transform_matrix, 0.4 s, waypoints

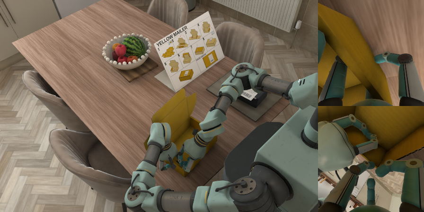R 381 147 90, 22 48 -85, -95 -12 -31, 11, tips 0 3 143, 17 10 108, -16 10 108. L 449 152 6, -12 -6 -99, -12 99 -5, 4, tips 0 16 131, 9 -5 132, -2 -3 135. Base. Camera -47 526 1127, 54 -38 -75, -66 -75 -9
right matrix: 0.245 -0.945 0.216 0.381 -0.869 -0.116 0.480 0.147 -0.429 -0.306 -0.850 0.090; gripper: 0.011; thumb: 0.000 0.003 0.143; index: 0.017 0.010 0.108; middle: -0.016 0.010 0.108
left matrix: -0.986 -0.119 -0.119 0.449 -0.112 0.992 -0.063 0.152 0.125 -0.049 -0.991 0.006; gripper: 0.004; thumb: 0.000 0.016 0.131; index: 0.009 -0.005 0.132; middle: -0.002 -0.003 0.135
base: 0.000 0.000 0.000

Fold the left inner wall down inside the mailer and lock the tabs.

right matrix: 0.233 -0.951 0.203 0.378 -0.881 -0.118 0.458 0.144 -0.412 -0.286 -0.865 0.067; gripper: 0.010; thumb: 0.000 -0.002 0.148
left matrix: -0.985 -0.121 -0.120 0.449 -0.113 0.991 -0.066 0.151 0.127 -0.051 -0.991 0.008; gripper: 0.006; thumb: 0.000 0.003 0.123; index: -0.008 0.005 0.116; middle: 0.018 0.010 0.112
